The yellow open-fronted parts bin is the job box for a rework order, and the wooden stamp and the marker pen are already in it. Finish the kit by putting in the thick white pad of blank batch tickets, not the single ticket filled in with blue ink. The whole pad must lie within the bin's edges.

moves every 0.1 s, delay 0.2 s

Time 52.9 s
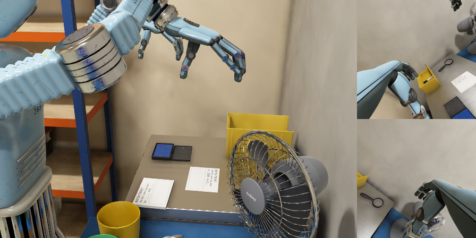C523 R522566477500600500599500489108t516523626i525655627m507655627r489656622l472656603e466539409 L485579577500600500401500511108t516477626i525345627m506345627r489344622l472344603e401590592

hold
R499496500e502504501 L499496500
R499489500e505508505 L499489500e504494499
R499481500e506507507 L499481499e506488499
R499477499e504503509 L499477499e505482499
R499478499e503502510 L500477499e503481499
R500483499e503503510 L500482500e502483499
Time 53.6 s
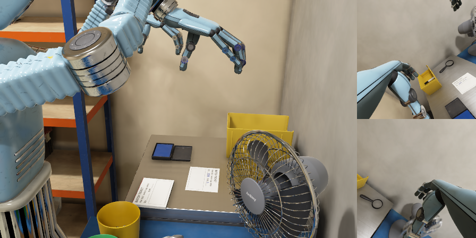C523 R522560477500600500599500489108t516523626i525655627m507655627r489656622l472656603e467541411 L485573577500600500401500511108t516477626i525345627m506345627r489344622l472344603e403586592

R501491500e503509510 L501490500e502491499
R501498500e503513508 Le502499499
Re502509506
Re500502501 Le501500500
hold
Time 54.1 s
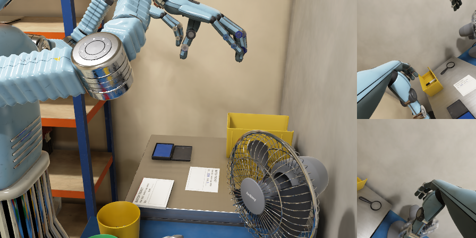C523 R522554477500600500599500489108t516523626i525655627m507655627r489656622l472656603e469545416 L486567577500600500401500511108t516477626i525345627m506345627r489344622l472344603e404579591

hold
hold
Lr500508502l500501501
Lr499536503l502522513
Li501500500r500572484l506564512
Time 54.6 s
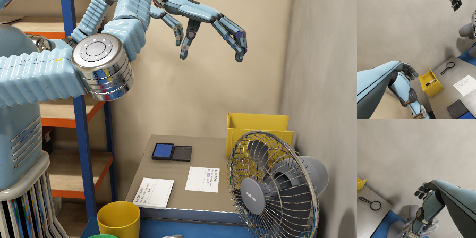C523 R522554477500600500599500489108t516523626i525655627m507655627r489656622l472656603e469545416 L486567577500600500401500511108t516477626i525345627m506345627r489344623l472344603e405580591

Lr501576459l508586480
Lr501549451l505563450
Lr501517472l501525455
Lr501504488l501504475
Lt500501499r501501495
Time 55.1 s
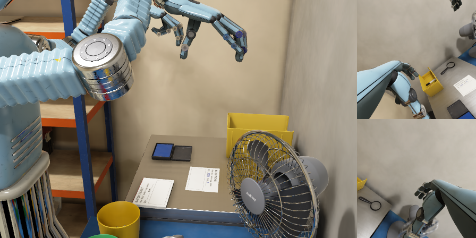C523 R522554477500600500599500489108t516523626i525655627m507655627r489656622l472656603e469545416 L486567577500600500401500511108t516478627i526345627m506345627r489435579l479438578e405580591

Lt500500499r501501497
L503507495r500500498l501500498
L510520488t500501500
L515531481
L516538476500501499500
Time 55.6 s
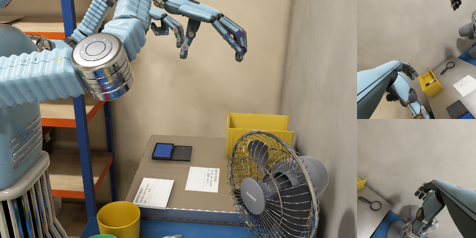C523 R522554477500600500599500489108t516523626i525655627m507655627r489656622l472656603e469545416 L487569576500600500401500511108t516475626i526345627m506345627r491437572l479439563e405580591

L515542472
L513543470
L510543469500501499500
L508543468
L505542467
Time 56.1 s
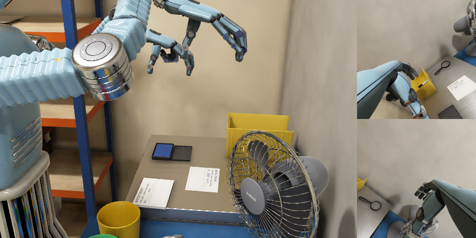C523 R522554477500600500599500489108t516523626i525655627m507655627r489656622l472656603e469545417 L495591562500600500401500512108t516477626i526345627m506345627r490437572l479439563e404591588

L503542467499501499500
L501542466
L499542466
L497541466500501500500
L496541466
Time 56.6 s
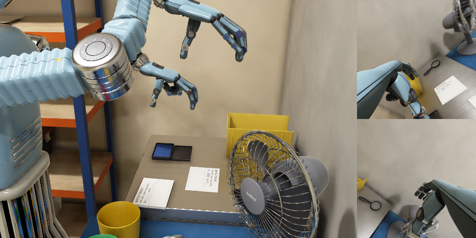C523 R522554477500600500599500489108t516523626i525655627m507655627r489656622l472656603e469545417 L497615544501600500401501513108t516477626i526345627m506345627r490437572l479439563e401604581

L494540466500501499500e490528475
L492540466
L490540466
L488540466500501500500
L486538468
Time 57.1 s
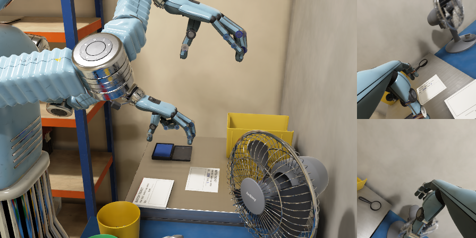C523 R522554477500600500599500489108t516523626i525655627m507655627r489656622l472656603e469545417 L494638525502600500401502514108t516477626i526345627m506345627r490437572l479439563e397619569

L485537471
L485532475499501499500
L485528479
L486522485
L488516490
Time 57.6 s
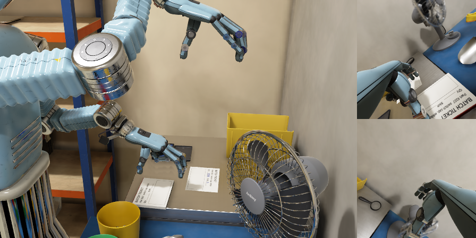C523 R522554477500600500599500489108t516523626i525655627m507655627r489656622l472656603e469545417 L487658509503600500401503515108t516477626i526345627m506345627r490437572l479439563e386628554

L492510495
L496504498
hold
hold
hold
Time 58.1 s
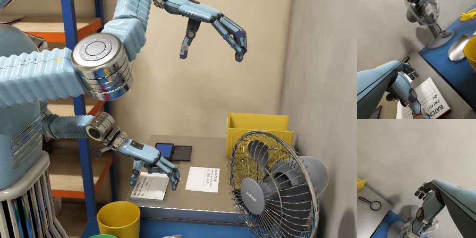C523 R522554477500600500599500489108t516523626i525655627m507655627r489656622l472656603e469545417 L482664505503600500401503515108t516477626i526345627m506345627r490437572l479439563e379630549

L497500512
L494500523500499500500
L492501526
L493501524500499500500
L494501520
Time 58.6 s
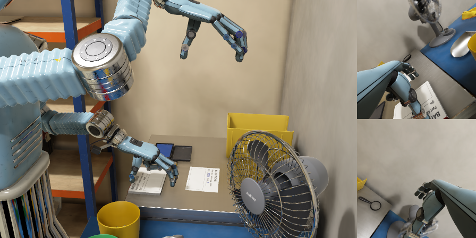C523 R522554477500600500599500489108t516523626i525655627m507655627r489656622l472656603e469545416 L481664511503600500401503515108t516477626i526345627m506345627r490437572l479439563e377627553

L495501515500499500500
L498500509
hold
hold
hold
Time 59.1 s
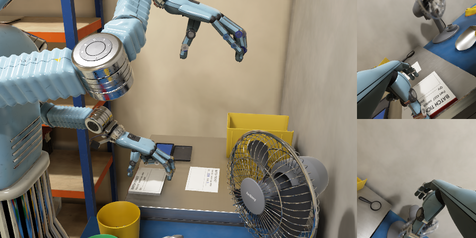C523 R522554477500600500599500489108t516523626i525655627m507655627r489656622l472656603e469545417 L478664520503600499401503514108t516477626i526345627m506345627r490437572l479439563e372622559

L498500504
L497502508
L497504508
L498506505
L499508502
L499509501
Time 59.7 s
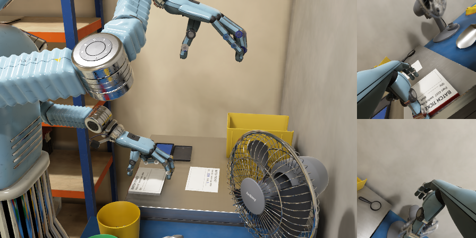C523 R522554477500600500599500489108t516523626i525655627m507655627r489656622l472656603e469545416 L478665522503600499401503514108t516477626i526345627m506345627r490437572l479439563e371620560

L500507500
L499505500
L497502500
L494501500
L492503501500499496500
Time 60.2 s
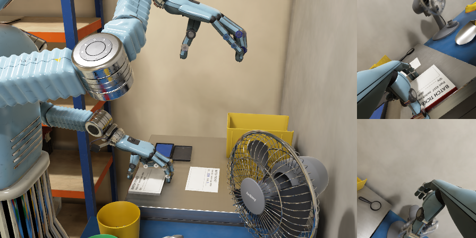C523 R522554477500600500599500489108t516523626i525655627m507655627r489656622l472656603e469545417 L477669523503600499401503513108t516477626i526345627m506345627r490437572l479439563e370620560

L491506501499499493500
L493505500
L497502500500500499500
hold
Lm501502501
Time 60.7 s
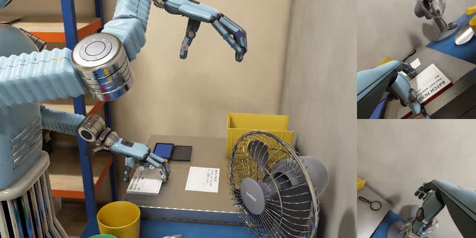C523 R522554477500600500599500489108t516523626i525655627m507655627r489656622l472656603e469545417 L474671523510600499401510513108t516477626i526344627m506343627r490437572l479439563e363620556

Lt500495500i500506500m500508501
Lt500491502i500512500m500513500
Lt500490501i500501500m500513500
Lt500493501i500500501m500501501
Lt500498501i500502501m500499502r500500498l501500498
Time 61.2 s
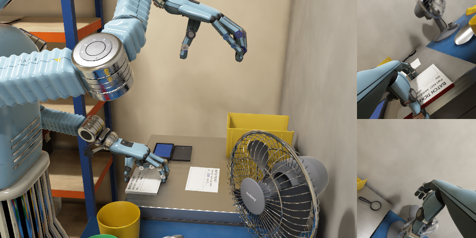C523 R522554477500600500599500489108t516523626i525655627m507655627r489656622l472656603e469545417 L474671523510599499401510513106t516473627i526351627m507349626r490437572l479439563e363620556

Lt500499500m500501502r500500496l501500496
Lm500504502
L500502500t500496499i499505500m500507501r500500496l501500496
Lm500506501r500500496l501500497
Lt500496500m500506501r500500496l501500497
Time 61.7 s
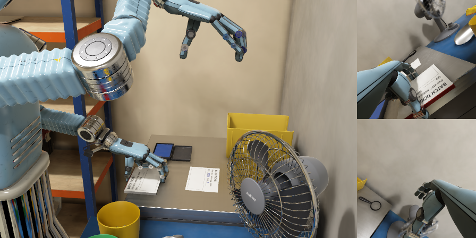C523 R522554477500600500599500489108t516523626i525655627m507655627r489656622l472656603e469545417 L474671523510599499401510513102t516470627i526351628m507350627r491438568l479439560e362620556

Lt500496500i500504501r499500496l500500497
L499499500r499500496l500500497
L500496500r499500496l500500497
L503490502r500499497l500499497
L506484503
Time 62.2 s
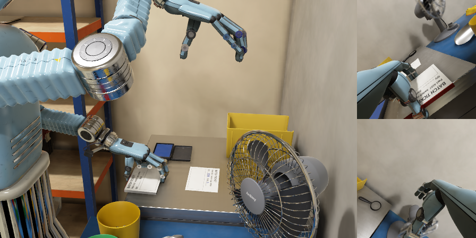C523 R522554477500600500599500489108t516523626i525655627m507655627r489656622l472656603e469545416 L474671523510599499401510513100t516469626i526352627m507352627r491438562l479438554e362619556

L511479505r500498498l500499498
L515477507
L511484505
L504494502r499498499
hold
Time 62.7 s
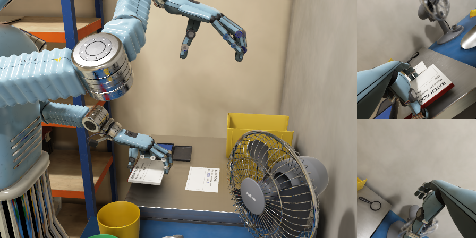C523 R522554477500600500599500489108t516523626i525655627m507655627r489656622l472656603e469545417 L478662526509600499401509513100t516469626i526353627m507353627r491437558l478437551e368618561

hold
L512493504502500499500
L526485509504500499500
L536480512506501499500
L541478515508501499500
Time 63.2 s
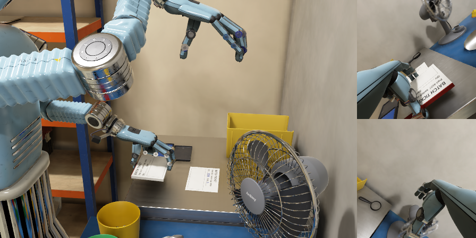C523 R522554477500600500599500489108t516523626i525655627m507655627r489656622l472656603e469545417 L482659527510600500401510513100t516469626i526353627m507353627r490435557l478437551e371618563

L543476516508500498500
L543476516508500498500
L543477517508500498500
L543477517509500498500
L542478517509500498500
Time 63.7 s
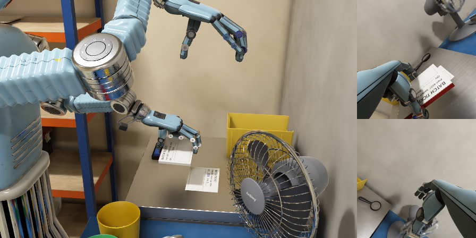C523 R522554477500600500599500489108t516523626i525655627m507655627r489656622l472656603e469545416 L504648536512598513402510515100t516469626i526353627m507353627r490435557l478437551e395617570

L542478518509500498500
L543479519509500497500
L543480518509501497500
L543481518509501498500
L543482519509500498500
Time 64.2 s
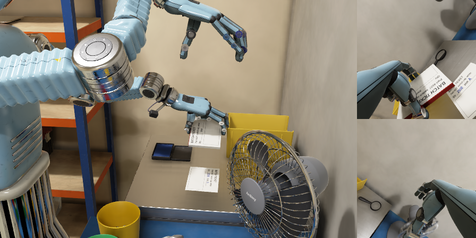C523 R522554477500600500599500489108t516523626i525655627m507655627r489656622l472656603e469545417 L528636547515594530402510517100t516469626i526353627m507353627r490435557l478437551e418610573

L543483520509500497500
L544485520510500497500
L544487520510501497500
L544489519509501497500
L543492519508500497500
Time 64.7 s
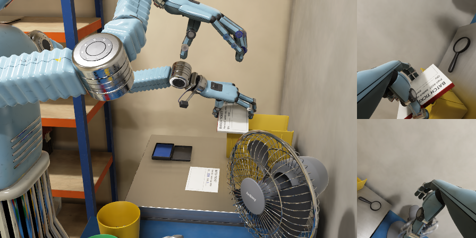C523 R522554477500600500599500489108t516523626i525655627m507655627r489656622l472656603e469545417 L553626559518587546402510519100t516469626i526353627m507353627r490435557l478437551e438601569

L540494518508500498500
L534497515507501498500
L529500512506501498500
L523502510504501498500
L516502506503501498500
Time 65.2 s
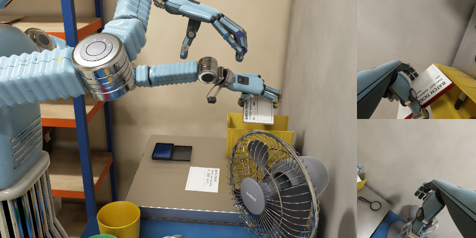C523 R522554477500600500599500489108t516523626i525655627m507655627r489656622l472656603e469545416 L576621570520579558403510521100t516469626i526353627m507353627r490435557l478437551e456592559

L508502503502500499500
hold
hold
L499500499
hold
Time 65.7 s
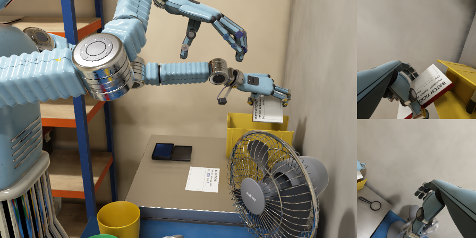C523 R522554477500600500599500489108t516523626i525655627m507655627r489656622l472656603e469545417 L584622574522576561403510522100t516469626i526353627m507353627r490435557l478437551e463587553

hold
hold
L500499499
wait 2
L499499499
hold
R499501499
R500504499e501509503 L499498500e500501503
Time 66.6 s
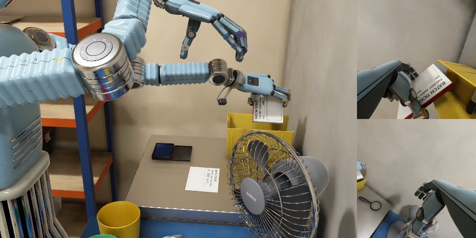C523 R522554477500600500599500489108t516523626i525655627m507655627r489656622l472656603e469545417 L584622573522576561403510522100t516469626i526353627m507353627r490435557l478437551e463588553

R500507500e503517506 Le500505505
R500511500e503520506 Le500508506
R500514500e503522505 Le500510506
R499516499e504524505 L500497499e501512506
R499517499e504523503 Le501513507
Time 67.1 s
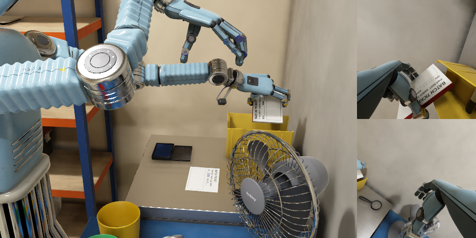C523 R522557477500600500599500489108t516523626i525655627m507655627r489656622l472656603e470552418 L583622574522576561403510522100t516469626i526353627m507353627r490435557l478437551e462590555

R500518500e504519500 Le501514507
R500518500e504516498 Le501514507
R499519500e504515497 L499499500e502513506
R499517499e504514497 Le502512506
R499515499e503512497 Le502511505
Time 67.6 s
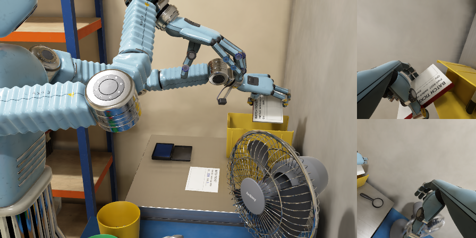C523 R522567477500600500599500489108t516523626i525655627m507655627r489656622l472656603e472563419 L583622573522576561403510522100t516469626i526353627m507353627r490435557l478437551e463597558

R499513500e503510497 L500500500e502509504
R499510500e502507498 Le502507503
R499506500
hold
hold
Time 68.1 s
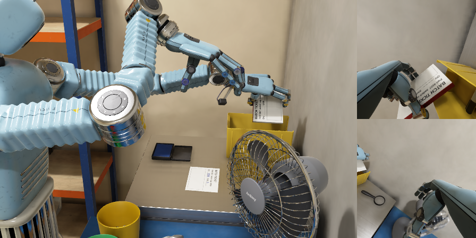C523 R522576477500600500599500489108t516523626i525655627m507655627r489656622l472656603e474570417 L584622573522576561403510522100t516469626i526353627m507353627r490435557l478437551e464603561

R499501499
hold
hold
L499501500
L499508501
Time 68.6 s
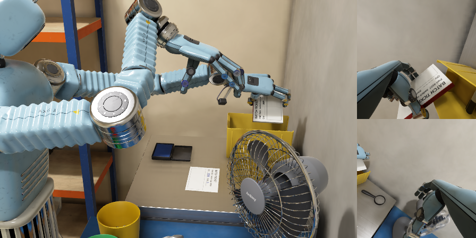C523 R522576477500600500599500489108t516523626i525655627m507655627r489656622l472656603e474570417 L584622574522576561403510522100t516469626i526353627m507353627r490435557l478437551e464603561

L500517502
L500525503
L500530503500499500500
L500532502
L500532500499500499500
